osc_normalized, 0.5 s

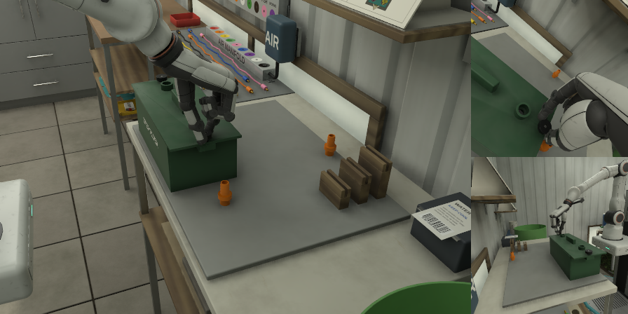R 555 48 161, -1 0 -100, 99 14 -1, 0, tips 5 52 177, 37 83 179, 9 63 99, -14 58 89, -31 58 80. Base. Camera 321 -763 612, 30 80 -52, 94 -35 0

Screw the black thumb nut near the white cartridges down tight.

[0.000, 0.000, 0.000, 0.000, 0.000, 0.000, 1.00, 0.061, -0.014, -0.016, -0.056, 0.016, -0.005, 0.000, 0.000, 0.000, 0.000, 0.000, 0.000, 0.000, 0.000, 0.000, 0.000, 0.000, 0.000]
